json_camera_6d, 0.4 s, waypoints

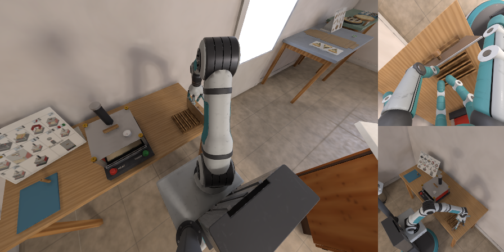R 47 -183 924, 0 56 83, -84 45 -31, 22, tips 0 -19 146, 113 -37 129, 11 15 146, -11 16 146, -113 -37 129. Base. Camera 845, 0 -56 -83
{"arm": {"position": [0.047, -0.183, 0.924], "rotation": [0.549, 0.692, -0.470, -0.836, 0.454, -0.308], "gripper": 0.022, "thumb": [0.000, -0.019, 0.146], "index": [0.113, -0.037, 0.129], "middle": [0.011, 0.015, 0.146], "ring": [-0.011, 0.016, 0.146], "little": [-0.113, -0.037, 0.129]}, "base": [0.000, 0.000, 0.000]}

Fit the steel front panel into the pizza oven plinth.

{"arm": {"position": [0.052, -0.163, 0.953], "rotation": [0.549, 0.692, -0.470, -0.836, 0.453, -0.309], "gripper": 0.022, "thumb": [0.000, -0.019, 0.146], "index": [0.114, -0.037, 0.128], "middle": [0.011, 0.015, 0.146], "ring": [-0.011, 0.015, 0.146], "little": [-0.113, -0.037, 0.129]}, "base": [0.000, 0.000, 0.000]}
